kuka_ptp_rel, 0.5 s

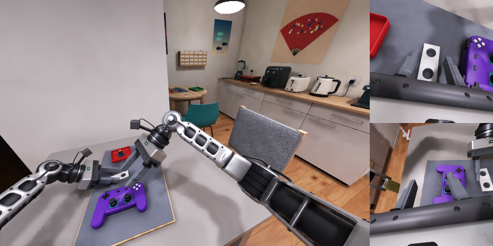R joints 60 5 -51 79 -85 86 -53, 405 121 188, -37 70 -61, 89 45 -2, 60. L joints 36 44 -34 70 -75 64 -74, 543 240 38, 31 -76 -57, -93 -38 0, 52. Torso joints 346. Base. Camera 130 -13 497, 87 -12 -47, -14 -99 0

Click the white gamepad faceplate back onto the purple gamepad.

L: PTP_REL {A1 0.02, A2 -0.77, A3 -0.14, A4 -1.45, A5 0.07, A6 0.18, A7 -1.41}
